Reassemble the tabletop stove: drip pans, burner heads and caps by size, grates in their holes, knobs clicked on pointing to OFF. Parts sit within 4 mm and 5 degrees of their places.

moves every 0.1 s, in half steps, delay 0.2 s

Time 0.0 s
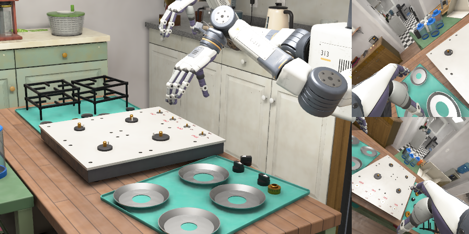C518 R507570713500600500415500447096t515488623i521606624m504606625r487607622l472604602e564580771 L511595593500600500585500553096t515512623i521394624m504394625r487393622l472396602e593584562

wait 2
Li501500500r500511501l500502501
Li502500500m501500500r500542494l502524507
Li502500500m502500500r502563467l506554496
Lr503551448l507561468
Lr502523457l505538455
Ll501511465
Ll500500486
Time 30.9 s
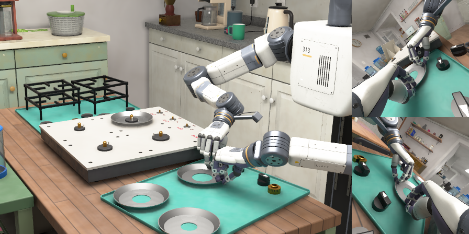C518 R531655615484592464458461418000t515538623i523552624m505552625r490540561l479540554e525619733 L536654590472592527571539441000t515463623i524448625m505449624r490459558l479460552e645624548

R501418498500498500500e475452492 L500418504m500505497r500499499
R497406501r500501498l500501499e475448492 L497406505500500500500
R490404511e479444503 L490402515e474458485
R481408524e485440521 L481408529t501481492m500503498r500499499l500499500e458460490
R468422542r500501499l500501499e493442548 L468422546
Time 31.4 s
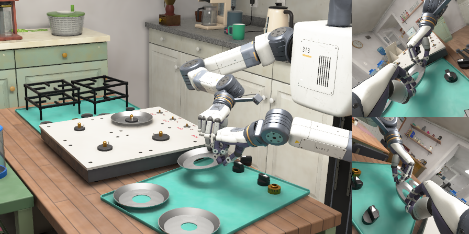C518 R531638615485592464458461418000t515538623i523552624m505551625r490541558l478541552e521610732 L536638590472592526571539441000t516464623i524448625m505451623r490458556l478459551e643617544

R454434555e503444569 L455434562
R445450569e517450587 L444450575
R439462577e528452595 L438464583
R433472583 L433474587
R432482585 L432482589
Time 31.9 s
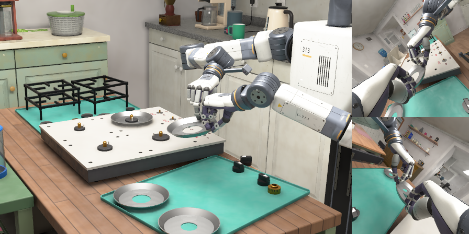C518 R522619627485592464458461418000t515538623i523552624m505550625r490542556l478542551e520595746 L527618602472592527571538441000t515464623i524448625m506451623r490457556l478458551e628609545

R432490585 L432490591
R432496585 L432498589
R436510577499500502500 L438512583
R448526563 L449526570
R470546541 L469548547
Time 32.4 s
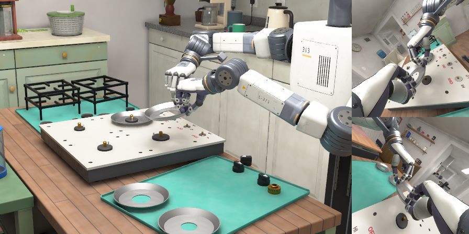C518 R504614650485592464458461418000t515538623i523552624m505550624r490542556l478542551e533586769 L509614625472592527571538441000t515463623i524448625m506451623r490457556l478458551e605607558

R490562520 L492564525e499526515
R510568507 L512568513
R521562504 L521562508
R519548503 L518548509i496512495m500503499
R508528502 L508530506
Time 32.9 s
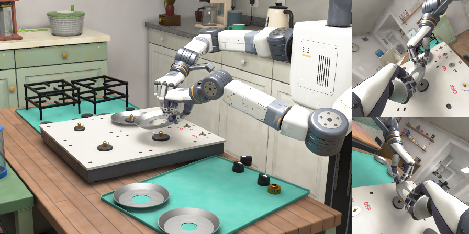C518 R497627660484592464458461418000t515538623i523552624m505550624r490542556l478542551e539586776 L502627635472592527571538441000t515464623i524448625m506451623r490457556l478458551e600612565

R503514499 L503514504
L501506503
hold
hold
Rt503520492i498492497m500492496r499501500
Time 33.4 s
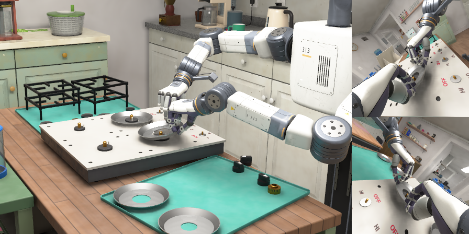C518 R500634661484592464458461418000t515538623i523552624m505550624r490542556l478542551e540587777 L505634636472592527571539441000t515463623i522448625m506451623r490457556l478458551e602616565

R499502497 L499502502
R497504496 L497506501
R497508496 L496510503
R499510497 L498512504
R501512498 L501512503
R504512497 L503512504
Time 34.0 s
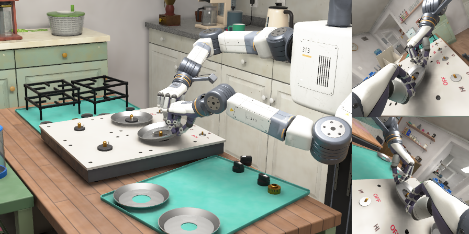C518 R499635661484592464458461418000t515538623i523552625m505550625r490543556l478542551e540588777 L504635636472592527571539441000t515463623i522448625m506451623r490457556l478458551e602616566

R504512497 L503512504
R504512497 L503512504
R501512498 L503514504
R501512498 L503514504
R504512497 L501514503
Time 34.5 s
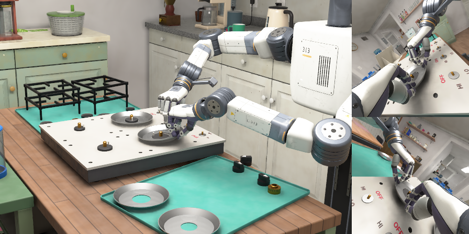C518 R500638661484592464459460418000t515537623i523552624m505550625r490543556l478542551e540589776 L505638636472592527571539441000t514464623i522449625m506451623r490457556l478458551e603618566

R504512497 L502514501
hold
R501506498 L501506503
hold
hold
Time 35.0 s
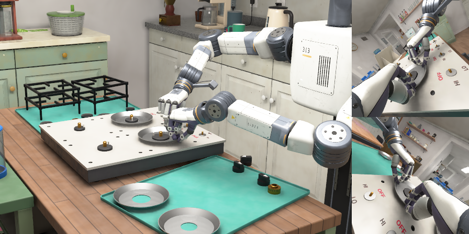C518 R500640661484592464459460418000t515537623i523551624m505551625r490543556l478542551e540590776 L505640636471592527571539441000t514464623i522449625m506450623r490457556l478458551e604619566

hold
R501502498t501512496i499497499m500495498 Lt501489496i499506497m500502499
R501500498t500501500i500499500m500499500 L499498502t500499500i500501500m500501500
R501492498501504498500t500498500i500502500m500502500 L499492502500498500500t500502500i500498500m500498500
R502484496498506499500t500497500i500504500m500504500 L500482500502496501500t500503500i500496500m500495500
R503468490t500492500i500511500m499514500r500499502l500499501 L500468496502494501500t500508500i500484501m500487501r500501502l500501501
R498456481t501486500i501515501m500517501r500497503l500499502 L499456484500494500500t501513500i500483500m500484501r500502504l501502503
R492456453t501489500i501513501m501513500r500498506l501498505e469500469 L498458456500490500500t501510501i501488500m500487502r500501503l501502506
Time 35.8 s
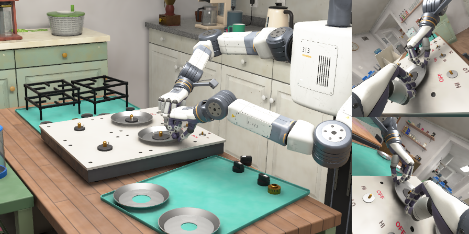C518 R500639661483592464457460419004t514534624i523553624m505552625r490543556l478542551e540590776 L505639636471592527571539442004t514467623i522447625m506448623r490457556l478458551e604619566

R486468426499496502500t500496500r500500504l501499503e452514444 L495468430502486501500t501503500r500501506l501502504
R482480403499494502500t500501500m501502500r500500503l501498505 L492482411501482503500t500498501m500497501l500500502
R481492396497492501500r500500502 L492490402501482503500t500498500r500501504l500500502
R480498393497492501500r500500502l501499504 L492498397502482501500l500500502
R481502392499492502500r500500502 L492502397502482501500r500500502
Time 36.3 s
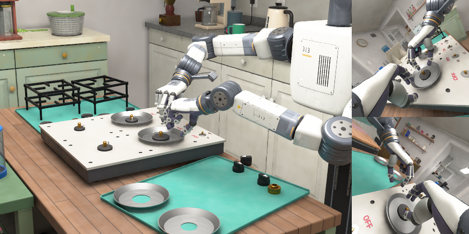C518 R498630646483591463459459419031t515523624i524569626m506569625r490541562l478540556e530592765 L504630623467591524577541450031t515477624i523431625m506432625r490459563l479461556e607615560

R481504392499492502500r500500502 L491506399499482502500l500500502
R481506392497492501500r500500502 L492510400499480502500e530492477
R482512394497492501500 L492514400501480503500r500500501
R482516394497492501500e481508396 L492518400502482501500
R484524395497492501500e487504397 L492524402500482500500
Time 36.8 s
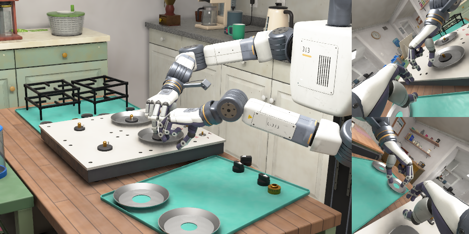C518 R492630617486591460465458416030t515524624i524569626m506569625r490541565l479539560e519599738 L501630595462591519584542465030t515476624i523431625m506431625r490460565l478461559e616613553

R482532399497494501500e495506399 L491530408499482502500
R483544409497496501500 L491542415501482503500
R485552423497496501500 L494552428501484503500
R491558446 L496556451499488502500
R494554468499502502500 L497554471499492502500
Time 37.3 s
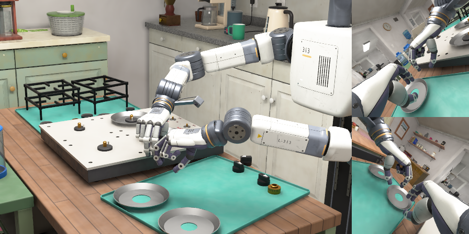C518 R488638589489590458471457415030t515524624i524569626m506569625r490541566l479539560e516600711 L499638569458590513588543480030t515476624i523431625m506431625r490460566l478461559e621615551

R497544485497504501500 L496542489499492502500
R497528496497504501500 L499526497
R500512500 L500512500
L500504500500498500500
hold
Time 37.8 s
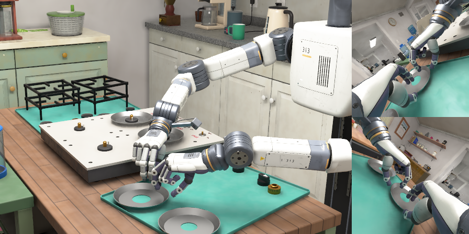C518 R487650580488589457471455415030t515524624i524569626m506569625r490541566l479539560e519607700 L498650562456589509589545487030t515476624i523431625m506431625r490460566l478461559e622620553

hold
hold
hold
R500506500500502500500t500504500i500494500m500495500 L498506499t500496500i501505500m500505500
R498512499 L498512499
R498518499i500494500m500495500 L498518499t500496500i500505500m500505500
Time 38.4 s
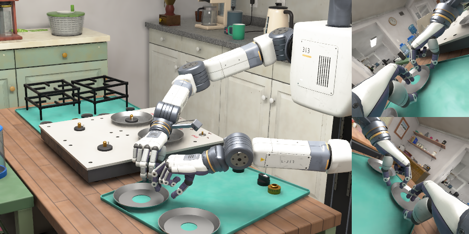C518 R487650580488589457470455416030t515524624i524569626m506569625r490541566l479539560e519607700 L498650562456589509589545487030t515476624i523431625m506431625r490460566l478461559e622620553

R498522499t500503501i500494500m500495500 L498520499t500496500i500505500m500505500
R500520500t500503501i500494500m500495500 L499518502502500501500i500505500m500505500
R500516500t500503501i500494500m500495500 L499514502t500497501i500506500m500505500
Rt500503500i500493499m500495499 L500514500t500498501i500506500m500505500
Rt500503501i500494500m500495500 L498512499t500498501i500506500m500505500
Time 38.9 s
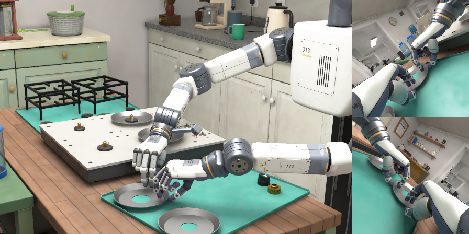C518 R486654580487589457470455416012t515532624i524559626m506561626r490541566l479539560e520609700 L498654562456589509588545488013t515468624i524440626m506440625r490460566l478461559e621621554

Rt499498501i500494500m500495500 Lt500502501i500506500m500505500
Rm500495500 Li500505500m500505500
Rt499498500i499498499m500497500 Lt500498499i499503499m500502499
Rt501508498i498495498m500497498r500500499l500500499 Lt501489496i498505497m500504497r500500498l501500498
Rt502517494i497492496m500494496r500500497l500500497 Lt502480493i497508496m499507495r500500497
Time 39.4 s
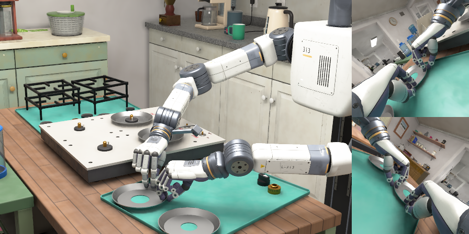C518 R486654580488589456470455416001t515537624i525552626m506554626r490541566l479539560e520609700 L498654562455589510588545488002t515464624i524447626m506446626r490460566l478461559e622622554

Rt503524491i497490496m499492495l501500497 Lt503480492i498509496m499509495l501500497
Rr500500497 Li498510496r500500497
Ri498490495r500500497l501501497 Lm500510495r500500497l501500498
Ll500500498
Rr500500497l500500498 Lr500500497l500500498
R500508500m500494497r500501497l500500498
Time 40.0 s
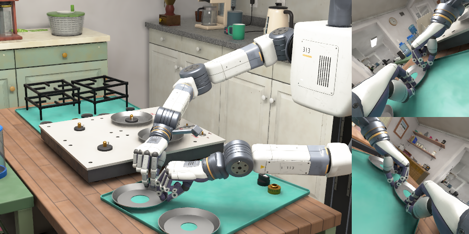C518 R486654580488589456470455416000t515538624i524550626m505552624r490541561l479539555e520610700 L498655562455589510588546488000t515461623i524448625m506447625r491460561l479461556e622622555

R500500500 L497498501r499500497l500499498
R500488500 L497486501
R501466498500500500500i497491496r500501498l500501498 L497464501
R504442497 L499440502t502480492r500499499l500499498
R503418499e485460508 L500418504499502502500e498464481
R502404501i497491496m500496498r500501499l500501499e484450510 L497406505e495458479
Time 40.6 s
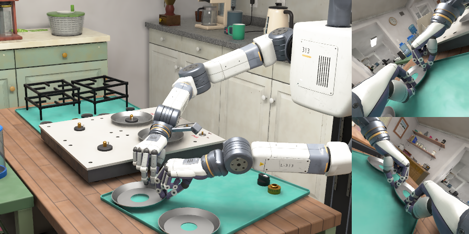C518 R486651580488589457469455416000t515538624i524550625m505551624r490542558l479540553e520609700 L497652561456589510588545488000t515462623i524448625m507447624r490460558l479460553e622621554

R495404509500500500500e484450514 L490404515500500500500m499508496r500499499l500499499
R486408522e486454524 L484408528
R477420542e485456537 L471420548
R466438559e488464550 L462438566r500498499
R456458574e492474561 L453458579
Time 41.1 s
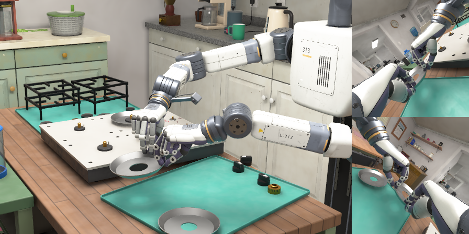C518 R485628582487589456469455417000t515537624i524550625m505551624r490543556l478541551e516597704 L496628564455589509588546488000t515461623i524448625m507448625r490458556l478458551e619611550

R449472584e496486565 L446474589
R447486587500498500500e501496568 L443488595
R446496589e504502563 L442494596
R445500591t502523490m500497498e506504559 L442500596
R446500589 L443500595
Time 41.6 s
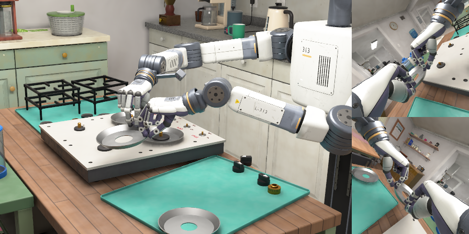C518 R473617602487589456469455416000t515537624i524549625m505551624r490543556l478541551e514591720 L484618584455589509588545488000t515462623i524448625m507448625r490457556l478458550e604606558

R447500587500498500500 L445500595
R449502584 L447500592500498500500
R457506572 L453506579
R467514557 L464512562
R483534534 L481532542
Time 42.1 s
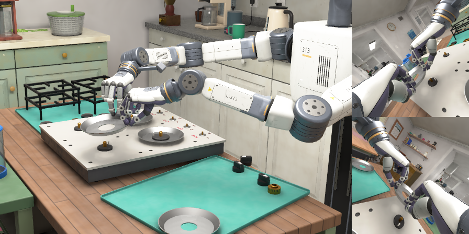C518 R458617626488589456470455416000t515537624i524550625m505551624r490543556l478541551e517594734 L469618608456589509588545488000t515462623i524448625m507448625r490457556l478458550e588604575

R498550517t503523490i497491496m500498499e509520513 L497550523
R513560509e510520516 L511560514
R520558510e511522519 L517558515
R517544506e509518513 L513544513
R508528502 L505528507
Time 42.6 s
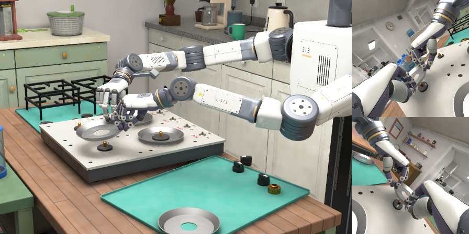C518 R454627636488589456470455416000t515538624i523550625m506551624r490543556l478541551e519599739 L465627618456589509588545489000t515462623i524448625m507448625r490457556l478458550e585608583

R504516497 L501514503
hold
hold
hold
hold
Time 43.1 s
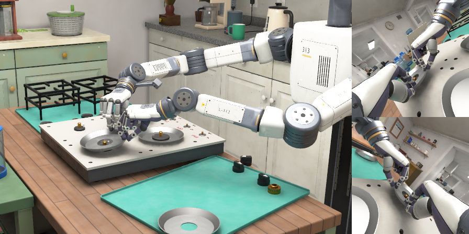C518 R456634637488589456470455416000t515538624i523550625m506551624r490543556l478541551e520602741 L467634619455589509588545489000t515462623i524448625m507448625r490457556l478458550e587612583

L498504504
R502506496 L498506504
R502510496 L498508504
R502512496 L500510504
R504514497 L500512504
R504514497 L500514504
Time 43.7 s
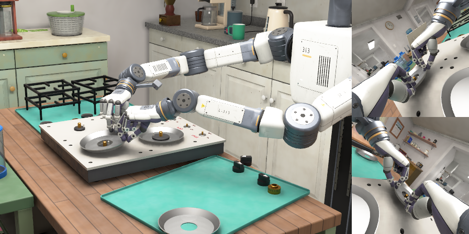C518 R456635637488589456470455416000t515537624i523550625m506551624r490543556l478541551e520602741 L467635619456589509588545489000t515462623i524448625m507448625r490457556l478458550e587613584

R504512497t503524490m500499500 L500514504
R503512499 L502512505
R504514497 L502512505t504480492i498508497
R504514497 L501512503
R504514497 L501512503
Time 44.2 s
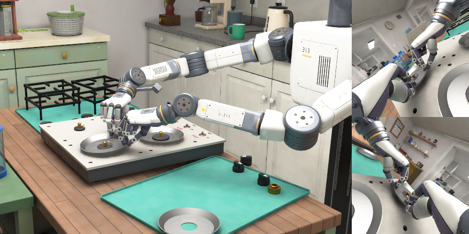C518 R456638637488589456470455416000t515538624i523550625m506551624r490543556l478541551e521604741 L467638619455589509588545489000t515462623i524448625m507448625r490457556l478458550e588614584

R504512497 L501512503
R504510497 L500510504
hold
L498504504
hold
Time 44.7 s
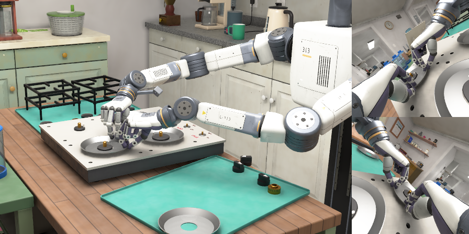C518 R456640637487589456470454416000t514538624i523550625m506552624r490543556l478541551e521605741 L468641619455589509588545489000t515462624i524449625m507448625r490457556l478458550e588616584

hold
Rt502514495i499495498 Lt502488496i499504498m499504498
R502498496t500501500i500499500m500499500 L501498503t500499500i500501500m500501500
R504490497t500498500i500502501m500502500 L501488503t500502500i500498500m500498500
R503476499t500497500i500507502m500505500 L499476502t500503500i500496500m500496500
R500456500t501493499i500512500m500510500r500499502l500499501 L499456502t501508500i500487500m500488500r500501502l500501501e494474490
R500440500t501485499i500516499m500515501r500500504l500499503 L501442503t501515500i500483500m500485500r500502504l500501503
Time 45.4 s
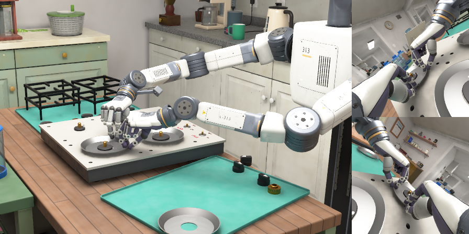C518 R457640637488589456470455416001t514535625i523550626m506552624r490543556l478541551e521605741 L468640619455589509588545488002t515465624i524448625m506447625r490457556l478458550e588615584

R500446500t501489500i500515500r500499503l501498504 L501446498t500511500i500487500r500503505l501502506
R500466500t500496501i500510500r500498506l501499505 L501466498t500504500r500502506l500501504
R498484499m501503500l500499503 L498484499r500500504
Ri500500499r500499505l500500502 Lr500500504l500500502
Rr500500502l500500502 L500500500
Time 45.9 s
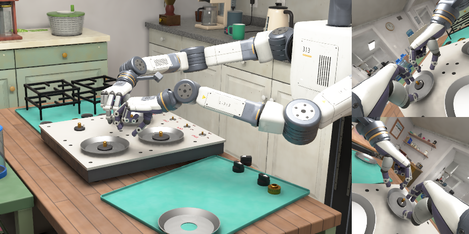C518 R457627637488589456470455416031t515522624i523569626m506568625r490541560l479539555e520599742 L468628620455589509588545488031t515477624i524431625m506431625r490460561l478460555e586609582

Rr500500502
Lr500500501l501500502 B500501501
Rl501500502 Ll501501502 B500508510
R500500500 Lr500500501l500500501 B500521527
Ll500500501 B500536544
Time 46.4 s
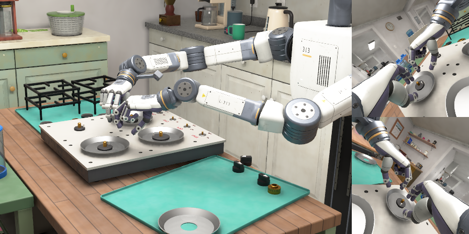C518 R457627637488589456470455416030t515524625i523569625m507569625r490540566l478539558e520599741 L468627620456589509588545488030t515476624i524431625m506431625r490460565l478460558e586609582

B501545556
B504548560
B506544556
B505535545
B504522529
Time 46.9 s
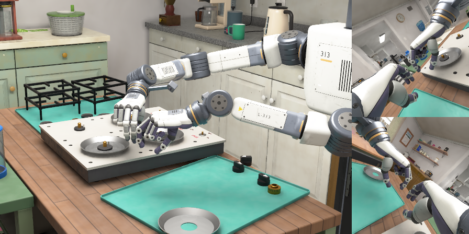C518 R476627590495589455485455412030t515524625i523569625m507569625r490540566l479539560e520599704 L490627574454589502589545504030t515476624i524431625m506431625r490460566l479461560e613609558

B502509512
hold
hold
hold
hold
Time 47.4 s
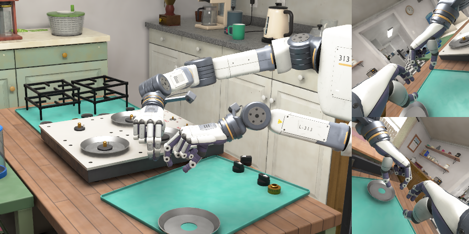C518 R489627564499589455493455411030t515524625i523569625m507569625r490540566l479539560e523599682 L505627550454589498588546512030t515476624i524431625m506431625r490460566l479460560e629609545

hold
hold
hold
hold
hold
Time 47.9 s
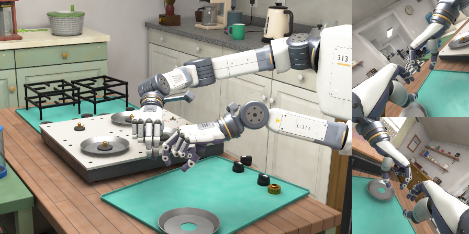C518 R489627565499589455493455411030t515524625i523569625m507569625r490540566l479539560e523599682 L504627551455589497588545512030t515476624i524431625m506431625r490460566l479460560e628609546

R501498498 L501498498
R500492500502496501500 L504490497500504500500
R502484496502492501500 L508484493499506497500
R514482482503490499500 L520482479500506496500
R530486468503488499500 L536488464
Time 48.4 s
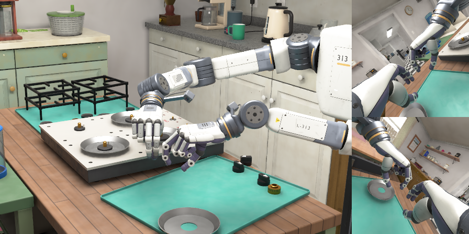C518 R489626565500589455494455411030t515524625i523569625m507569625r490540566l479539560e523599682 L504626551455589498589545511030t515476624i524431625m506431625r490460566l479460560e629609545

R548500450504486500500 L554500447501502498500
R557514437504486502500 L567516438501502498500
R558536435502486501500 L568536436502502496500
R553552444502486501500e510520449 L561552441500504496500
R540570457503488499500 L548570455
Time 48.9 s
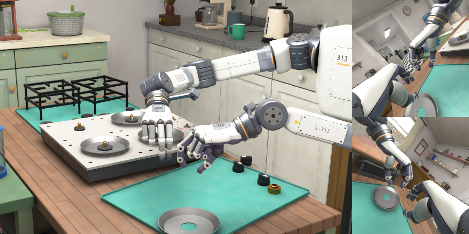C518 R498625555505591458504458409030t515524625i523569625m507569625r490540566l479539560e523599672 L515625540457590499590543508030t515476624i524431625m506431625r490460566l479460560e639609536

R527580469503488499500 L535580466499504497500
R515580483502490501500 L522578480502506496500e521518497
R506566492504490502500 L511566488502508496500
R498546499504492502500 L506546492499508497500
R497528501502492501500 L504528497499508497500
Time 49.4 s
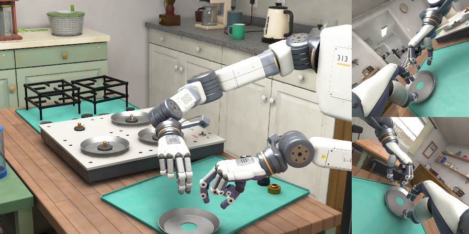C518 R508643544509591461515460410030t515524625i523569625m507569625r490540566l479539560e527608660 L527643529460591501591540504030t515476624i524431625m506431625r490460566l479460560e651616532

L503510499
R502504501 L502502501
hold
hold
R498506499t500507499i500495500m500495500 L498506499t500496500i500504500m500504500
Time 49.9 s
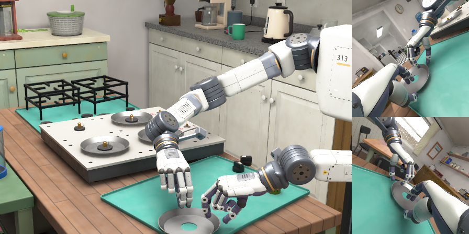C518 R508650544511592463520461410030t515524625i523569625m507569625r490540566l479539560e529611657 L529650528461592503592539500030t515476624i524431625m506431625r490460566l479460560e651617532

R498512499501500498500 L498514499
R498518499t500507500i500495500m500495500 L497518501t500496500i500504500
R498518499i500495500m500495500 L497520501t500496500i500504500m500504500
R500516500t500503500i500495500m500495500 L497516501i500504500
R500512500t500505500i500495500m500495500 L500514500t499497500i500504500m500504500
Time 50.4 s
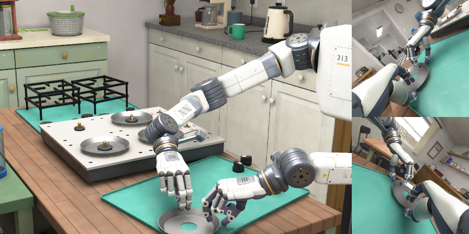C518 R508653544512592463520462410019t515530624i523564625m507564625r490540566l479539560e530612656 L528653528461592503592539500023t516472624i524434625m506435625r490460566l479460560e651618533

R500512500t500504500i500495500m500495500 Lt499498500i500505500m500504500
Rt500499500i500495500m500495500 L498512499t500503500i500505500m500504500
Ri500494500m500495500 Lt500504501i500505500m500504501
Ri500494500m500495500 Li500505500m500504500
R499508497t500499500i500499499m500500499 Li500505500m500505500
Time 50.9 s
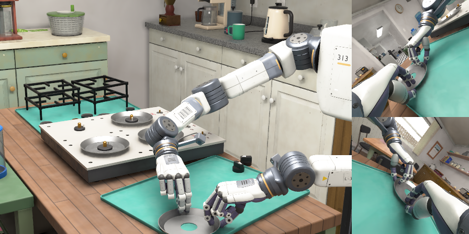C518 R508654545511592463520461410005t515537624i523556626m507557625r490540566l479539560e530613656 L528654528461592503592539500011t515466623i524441625m506441625r490460566l479460560e650619534

Rt501508498i499497498m499497498r500500499l500500499 Li500505500m500505500
Rt502517494i498494496m499494496r500500497l500500497 Li500504500m500505500
Rt503521492i498490496m499491496 Lt500499500i499501499m500500499
Ri498490496r500500497l501500497 Lt501491498i498504498m499503498r500500498l500500498
Rr500500497l501500498 Lt502483494i498507496m499506496r500500497
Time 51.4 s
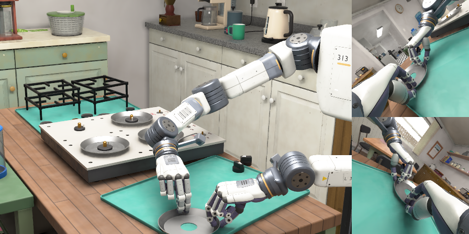C518 R508655544511592463520461410000t515538623i523553625m506553624r490540565l479539559e530613656 L528654528461592503592539500004t515467624i524448626m506448625r490460566l479460560e650619534

Rm499491495l501500498 Lt502481493i498510496m499508496l501500497
Rr500500497l500500498 Li497511496m500508496r500500497
L498506499t501482493r500500497l501499498
R501496498r500500497l500500498 L498498499l500500498
R501484498 L498486499r500500497l500500498
